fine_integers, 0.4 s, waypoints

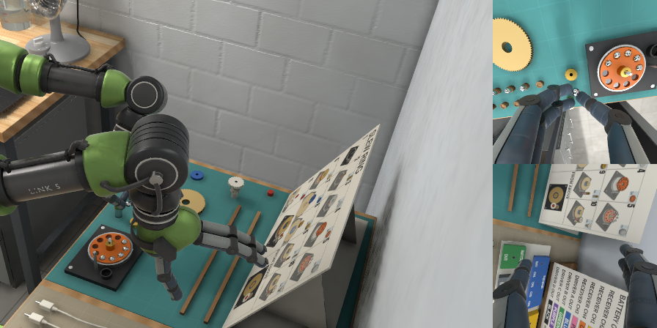R 639 -48 234, 59 19 -78, 75 23 62, 126, tips 0 -75 146, 12 74 147, -12 74 147. L 381 212 69, 0 1 -100, -36 -93 -1, 2, tips 0 10 146, 12 -12 147, -12 -6 146. Camera 736 -551 854, -11 77 -62, 97 23 11
63922,-4756,23401,15652,21356,7502,12610,0,-7487,14558,1152,7368,14672,-1152,7368,14672,38122,21186,6913,-30821,5722,-52,224,0,1035,14571,1151,-1175,14711,-1152,-624,14596

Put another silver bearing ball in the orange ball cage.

63918,-4745,23398,15652,21359,7503,12610,0,-7483,14560,1151,7361,14675,-1151,7361,14675,38430,15934,5137,-29972,9453,-21,0,0,760,14479,1151,-732,14544,-1152,-635,14593
